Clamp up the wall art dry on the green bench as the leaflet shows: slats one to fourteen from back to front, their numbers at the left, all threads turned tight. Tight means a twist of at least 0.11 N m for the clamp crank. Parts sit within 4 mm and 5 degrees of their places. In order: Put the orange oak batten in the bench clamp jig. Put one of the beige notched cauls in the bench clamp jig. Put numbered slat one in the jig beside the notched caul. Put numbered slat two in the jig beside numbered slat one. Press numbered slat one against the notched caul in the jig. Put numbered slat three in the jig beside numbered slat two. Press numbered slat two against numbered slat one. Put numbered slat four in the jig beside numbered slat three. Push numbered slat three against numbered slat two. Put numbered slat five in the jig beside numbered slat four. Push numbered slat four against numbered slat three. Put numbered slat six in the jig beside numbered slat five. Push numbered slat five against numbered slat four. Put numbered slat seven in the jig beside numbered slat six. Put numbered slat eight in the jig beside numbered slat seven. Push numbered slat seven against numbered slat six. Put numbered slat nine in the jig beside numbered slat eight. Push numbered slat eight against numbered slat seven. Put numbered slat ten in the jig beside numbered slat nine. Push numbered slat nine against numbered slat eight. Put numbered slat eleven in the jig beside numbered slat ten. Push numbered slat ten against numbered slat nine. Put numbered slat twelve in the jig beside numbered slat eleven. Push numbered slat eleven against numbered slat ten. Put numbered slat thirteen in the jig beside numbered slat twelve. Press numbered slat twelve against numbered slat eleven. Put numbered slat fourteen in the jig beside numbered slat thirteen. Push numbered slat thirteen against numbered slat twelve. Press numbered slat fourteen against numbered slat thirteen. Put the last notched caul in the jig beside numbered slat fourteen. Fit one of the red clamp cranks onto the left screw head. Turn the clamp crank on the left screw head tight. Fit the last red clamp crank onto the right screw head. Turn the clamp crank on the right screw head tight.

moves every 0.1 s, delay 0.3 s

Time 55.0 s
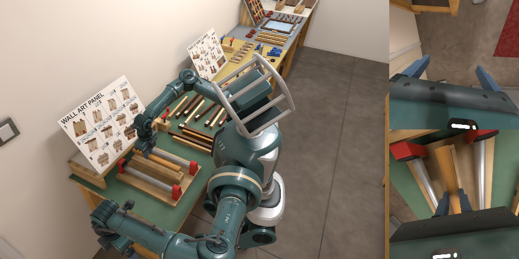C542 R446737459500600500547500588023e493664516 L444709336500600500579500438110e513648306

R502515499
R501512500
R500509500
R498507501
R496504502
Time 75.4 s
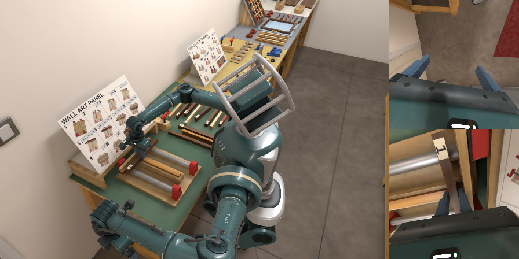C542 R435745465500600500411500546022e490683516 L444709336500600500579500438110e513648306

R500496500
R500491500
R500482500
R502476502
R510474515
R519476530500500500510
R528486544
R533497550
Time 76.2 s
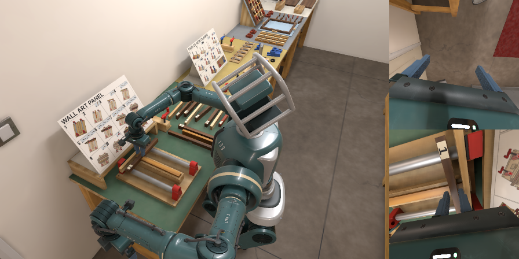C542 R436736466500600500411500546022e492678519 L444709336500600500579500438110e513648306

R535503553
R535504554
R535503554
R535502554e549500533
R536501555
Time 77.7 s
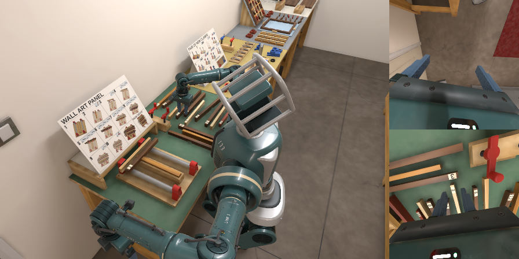C542 R487737547500600499411500545032e564683561 L444709336500600500579500438110e513648306

R509507515
R503502505
hold
R500500500
hold
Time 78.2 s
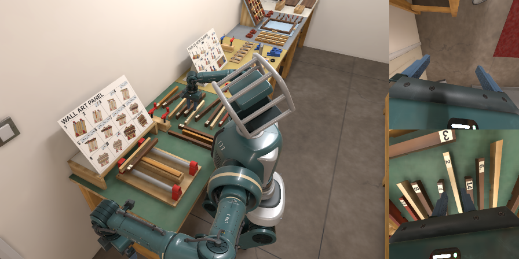C542 R497744563500600499411500545032e572684560 L444709336500600500579500438110e513648306

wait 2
R503504506
R507510513
R511520520
R512527522501500500500
R509528516
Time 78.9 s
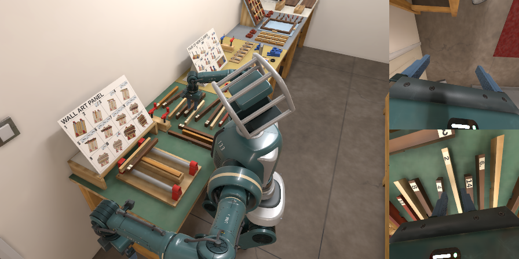C542 R499746565500600500411500545032e573684560 L444709336500600500579500438110e513648306

R504524506
R501516501
R500508500
hold
hold
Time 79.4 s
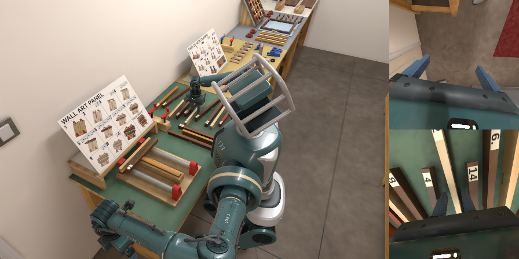C542 R502759572500600500411500546032e574685560 L444709336500600500579500438110e513648306

R499500500500500500468
hold
hold
hold
hold
hold
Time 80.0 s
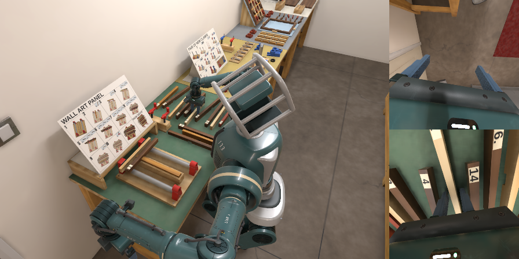C542 R502760572500600500411500546019e574685560 L444709336500600500579500438110e513648306

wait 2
R500496499
R500491499
R499480497
R495470492
R488466479
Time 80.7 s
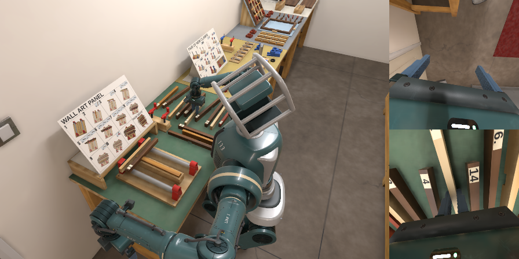C542 R502759572500600500411500546013e574685560 L444709336500600500579500438110e513648306

R481469466
R475472456499500500500
R472475451e472495504
R471477449e466492503 Le500498500
R470479448e462492501
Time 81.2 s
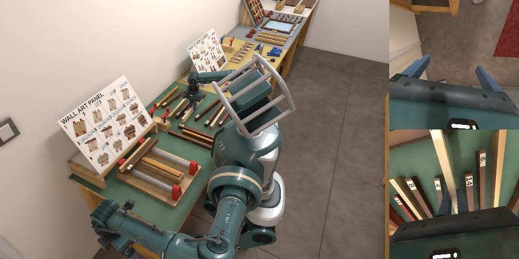C542 R496743561500600501411499546013e570684560 L444709336500600500579500438110e513648306

R471485448e457492498
R470490445
R469495445
R469499445
R469500444
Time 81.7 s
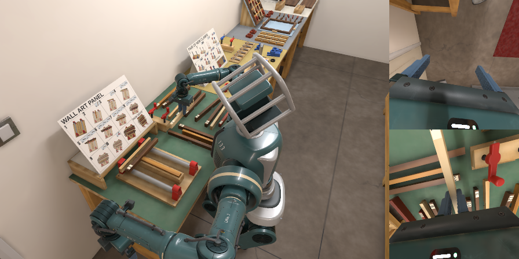C542 R481733533500600500411500546013e548680560 L444709336500600500579500438110e513648306

R469500445e448493478
R469500445
R469499445500501501500
R470500445
R469501444
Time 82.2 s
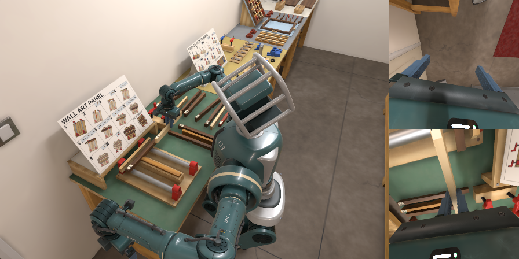C542 R465732504500600500411500546013e520677549 L444709336500600500579500438110e513648306

R469501445
R469502445
R472502450e469499455
R475502456e474498456
R483500470
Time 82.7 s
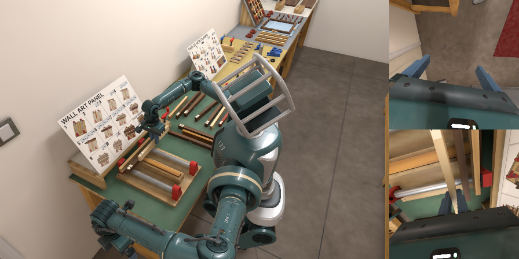C542 R449733474500600500411500546013e497677527 L444709336500600500579500438110e513648306

R491500485
R496500496
hold
hold
hold
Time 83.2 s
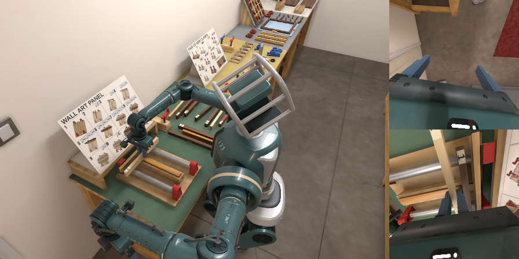C542 R439733457500600500411500546013e489677513 L444709336500600500579500438110e513648306

hold
R500502500
R500505501
R499512501
R499518501
R499521500
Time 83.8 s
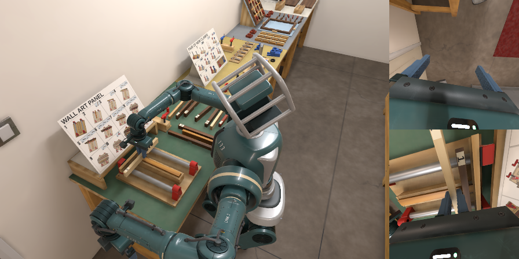C542 R439734457500600500411500546013e489677514 L444709336500600500579500438110e513648306

R499519501
R496513503
R493507505
R493502504
R494500502500500500500
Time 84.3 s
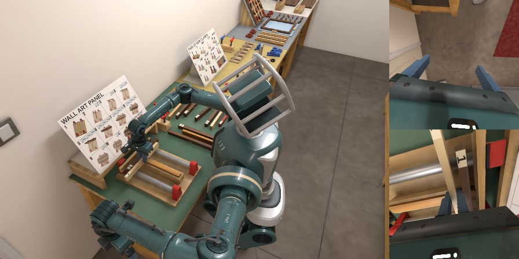C542 R438744458500600500411500546013e489682513 L444709336500600500579500438110e513648306

R497500501
hold
hold
R500500500500500500510
R500500500500500500507
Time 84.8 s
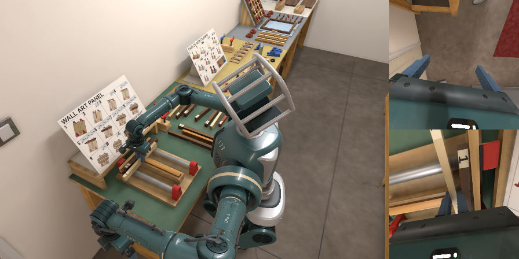C542 R436744459500600500411500546013e488682512 L444709336500600500579500438110e513648306

hold
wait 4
R501497500
R501486499
R500475500
R501475502500501500500
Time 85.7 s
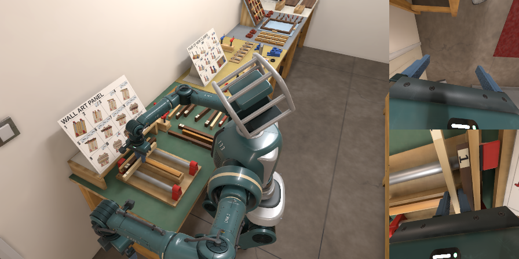C542 R436744459500600500411500546020e488682513 L444709336500600500579500438110e513648306

R504482506500504500500
R513486516500510500500
R524488529500518500508
R535494540500525500500
R541501546500529499500
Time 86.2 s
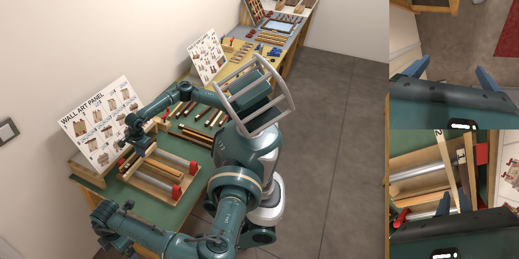C542 R438734461500600500413500550020e491677516 L444709336500600500579500438110e513648306

R544504549500531499500
R544503550500532499500
R545501551500532499500
R544501551500531499500e556499538
R545502551500532499500
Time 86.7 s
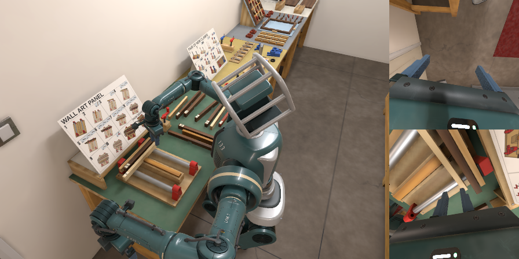C542 R457732483500600500447499585028e510676542 L444709336500600500579500438110e513648306

R545504550500532499500
R543510548500532499500
R541518546500531500500
R538523543500529500500
R534523538501526499500
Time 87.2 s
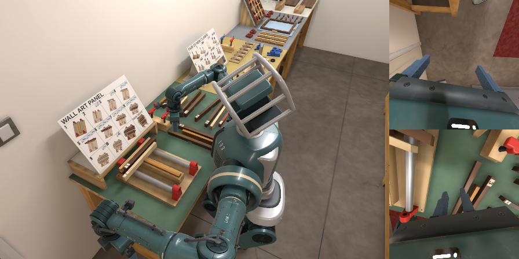C542 R480733510500600500503500600028e542679558 L444709336500600500579500438110e513648306

R522516526501518499500
R512509514500510499500
R505503506
hold
R500500500501500500500
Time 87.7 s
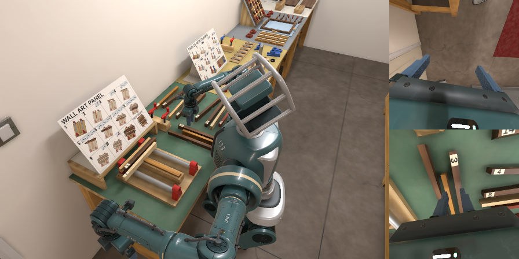C542 R496743529500600500545500589028e565683561 L444709336500600500579500438110e513648306

hold
hold
hold
R505505497
R510512494
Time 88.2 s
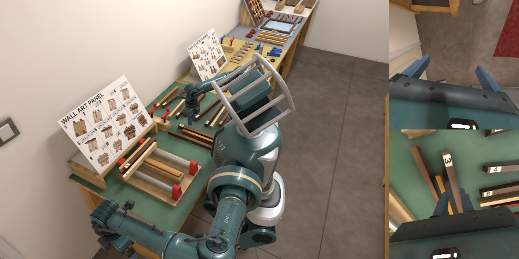C542 R497744529500600500547500588028e565683561 L444709336500600500579500438110e513648306

R516522491499499500500
R519529490
R514530493
R505525497
R501516500
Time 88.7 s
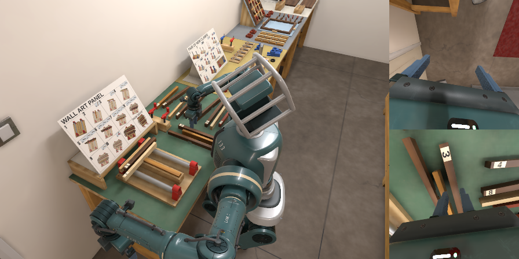C542 R502750527500600500546500589028e569684560 L444709336500600500579500438110e513648306

R500507500
hold
hold
R500500500500500500472
hold
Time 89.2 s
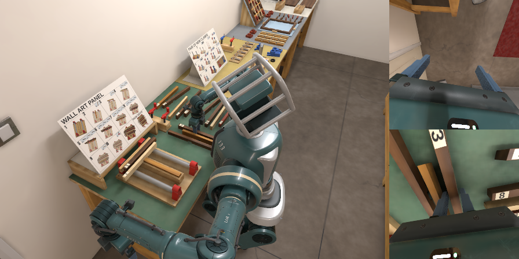C542 R504760525500600500546500589028e568685560 L444709336500600500579500438110e513648306

hold
hold
hold
hold
R500496500
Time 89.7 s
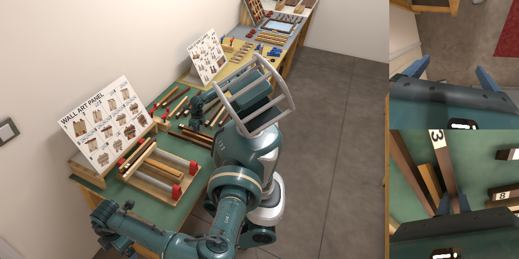C542 R504760525500600500546500589019e568685560 L444709336500600500579500438110e513648306

R500490500
R497477497500498501500
R493465493500494500500
R485459484500487500500
R476457474500479500500e463489502 Le501500500
R470457467501474500500
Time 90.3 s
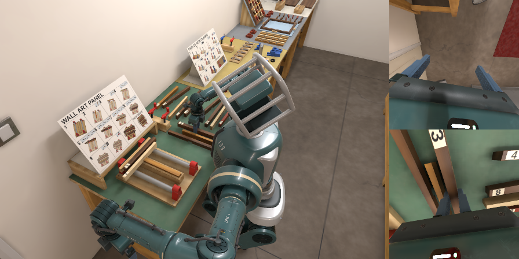C542 R503751524500600500543501590019e569684560 L444709336500600500579500438110e513648306

R467459464501471500500
R464468460500470500500
R461477457499470500500
R458488455500470500500
R457496453500470501500e440489471
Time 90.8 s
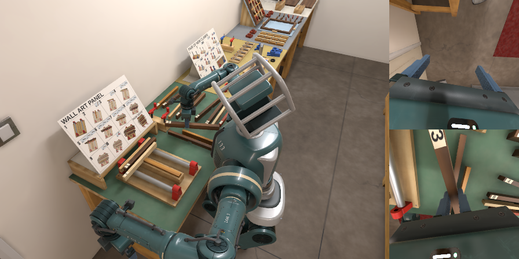C542 R488729507500600501496499600019e542677558 L444709336500600500579500438110e513648306

R456500452500470501500
R456501453500471501500
R456506452499470500500
R457512454499470500500
R460515457500472501500
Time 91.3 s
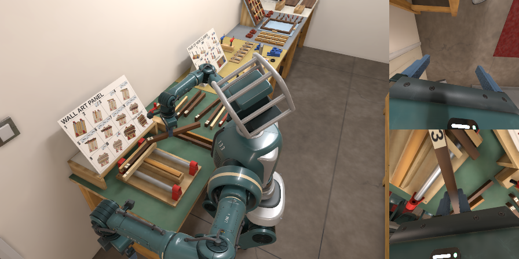C542 R465726482500600501444499583019e510672541 L444709336500600500579500438110e513648306

R465515463500476501500
R476512475500483501500
R486507488500491501500
R495503497
hold
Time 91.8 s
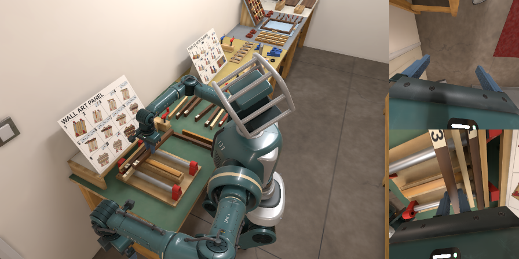C542 R447733460501600500413500549019e492677520 L444709336500600500579500438110e513648306

hold
hold
hold
R499502500
R499506500
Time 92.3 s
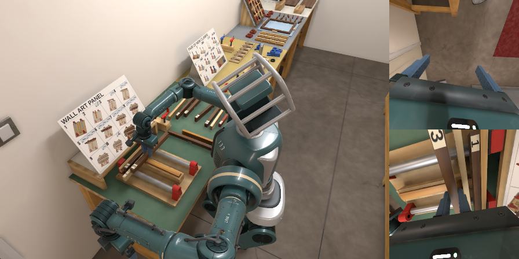C542 R445734460500600500411500546019e492677519 L444709336500600500579500438110e513648306

R500513501
R500518501
R500520501
R499518500
R496513502
R493508503
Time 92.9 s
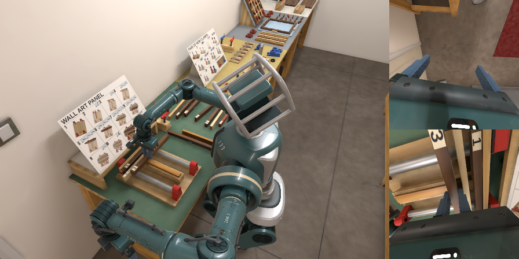C542 R445740460500600500412500547019e491681519 L444709336500600500579500438110e513648306

R492505504
R494504504
R496504503
R497504502
hold
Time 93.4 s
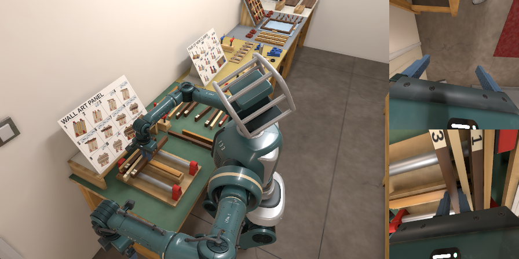C542 R443743461500600501411500547019e491682518 L444709336500600500579500438110e513648306

hold
R498504500
R497504499
hold
R497504498
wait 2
R498504500
R499504503
R500504504
R500504504
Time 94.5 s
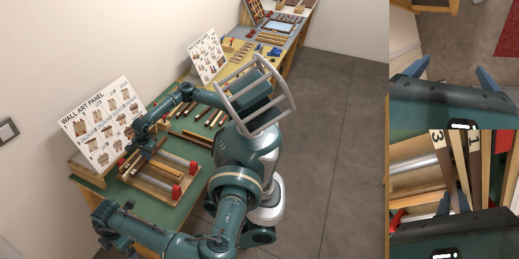C542 R442743461500600500411500547019e491682518 L444709336500600500579500438110e513648306

R500504504
hold
hold
hold
R500504502500500500510
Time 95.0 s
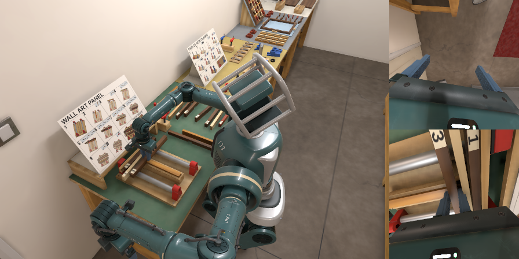C542 R442743462500600500411500547019e491682519 L444709336500600500579500438110e513648306

R500504502500500500507
R500504502
hold
hold
hold
R501499500
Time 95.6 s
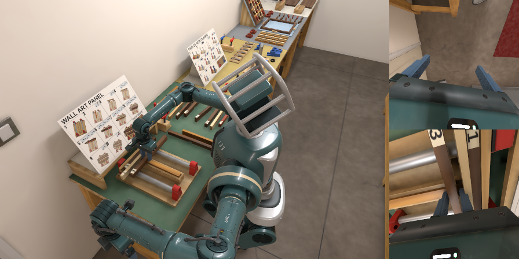C542 R443745462500600500411500547026e491683519 L444709336500600500579500438110e513648306

R501496499
R501485499
R500476500
R500477502
R502483505
R510486516500501500500
R519486529500501500511e519490529
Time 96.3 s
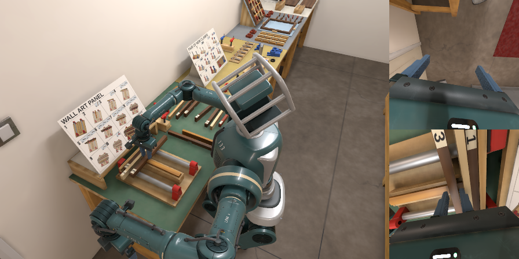C542 R443738462500600500411500547026e492679519 L444709336500600500579500438110e513648306

R528491541500502500500e529493540
R534499548e537499545
R536504551500502499500e543503545
R536504553500502499500e547503541
R536503553500502499500e552503538
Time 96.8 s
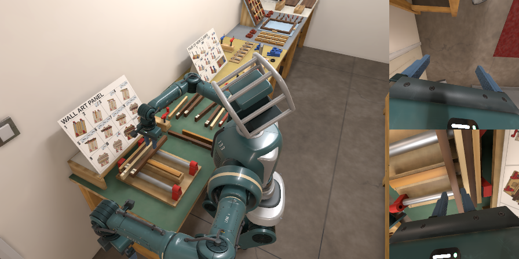C542 R452731476499600500413499548037e504676536 L444709336500600500579500438110e513647306

R536502553500503499500e553504532
R537500554e557504528
R537501553500502500500
R537501553500502500500
R537500553500502499500
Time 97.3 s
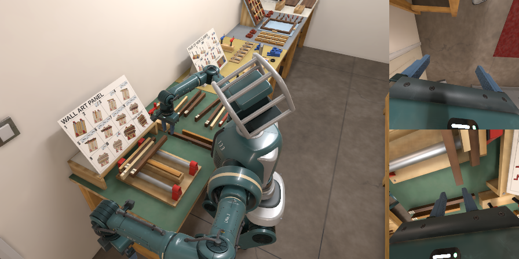C542 R471733504499600500415500552037e532678555 L444709336500600500579500438110e513647306

R536500553500502499500
R535502552501502499500
R536506552501503499500
R536510552
R535515551500502500500
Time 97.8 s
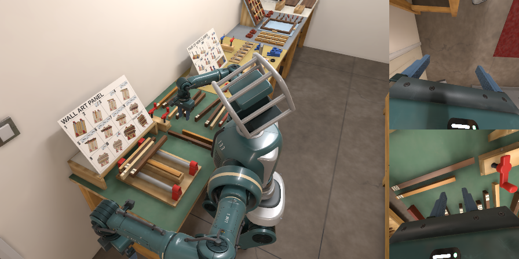C542 R490733533499600499416500555037e563682561 L444709336500600500579500438110e513648306

R534519550500502500500
R531519546501502500500e530505490
R528517540501502500500e523505491
R519511527e514503494
R510506514e507501497
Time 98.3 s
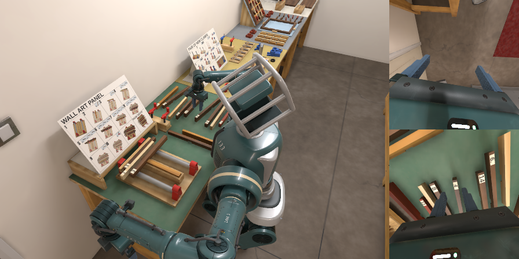C542 R509740560500600499419500558037e586685557 L444709336500600500579500438110e513648306

R503503505
hold
R500500500500501499500
hold
R500500500500500500500
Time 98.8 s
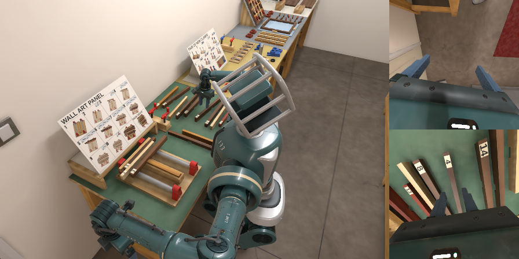C542 R516744570499600500420499559037e590686555 L444709336500600500579500438110e513648306

R500500500
hold
hold
R504504506
R509510512
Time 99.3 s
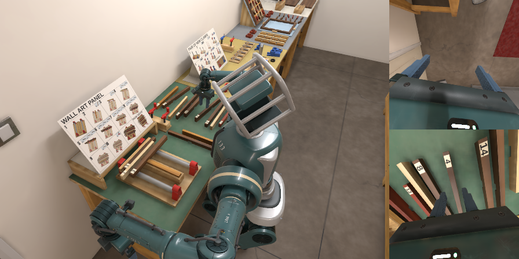C542 R516744570500600500420500560037e589686555 L444709336500600500579500438110e513648306

R515519519
R517527522
R512528516
R505525507
R501516501501499500500
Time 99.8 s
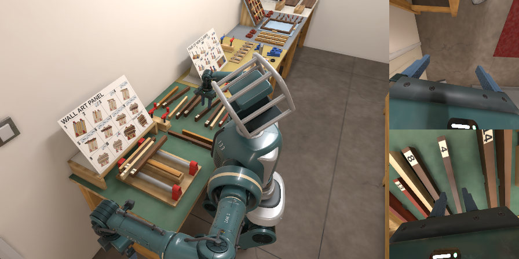C542 R521752577500600500420500560037e592685554 L444709336500600500579500438110e513648306

R500508500
R500502500500500500500
R500501500
hold
R500500500500500500463
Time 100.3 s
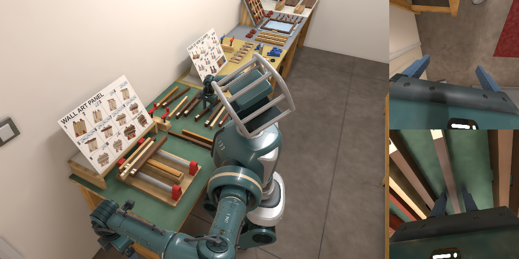C542 R522760579500600500419500559037e591685555 L444709336500600500579500438110e513648306

hold
hold
hold
hold
hold
hold
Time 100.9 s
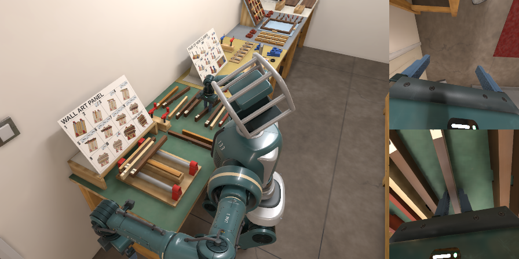C542 R522760579500600500420500559015e591685555 L444709336500600500579500438110e513648306

hold
R500496500
R500490499
R497478496
R493469490e503504498
R485467476500499500500
R477470462500498500500
